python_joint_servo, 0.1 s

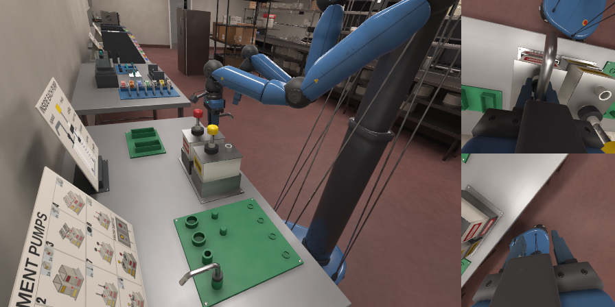R joints 23 -8 128 0 -111 -3, 372 -340 224, 15 -6 -99, -35 -94 1, 54. L joints -37 33 66 2 -100 -124, 505 -120 182, -4 -2 -100, -31 95 0, 26. Torso joints 845. Base. Camera 591 757 589, -17 -84 -52, -99 14 9
right.servo_j([0.403, -0.133, 2.231, 0.002, -1.934, -0.049])
right.gripper.move(0.054)
left.servo_j([-0.652, 0.569, 1.149, 0.039, -1.740, -2.167])
left.gripper.move(0.026)
torso.move(0.845)
base.move(0.000, 0.000, 0.000)

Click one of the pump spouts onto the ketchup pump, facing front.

right.servo_j([0.402, -0.132, 2.230, 0.002, -1.934, -0.048])
left.servo_j([-0.647, 0.570, 1.140, 0.046, -1.736, -2.171])
left.gripper.move(0.044)
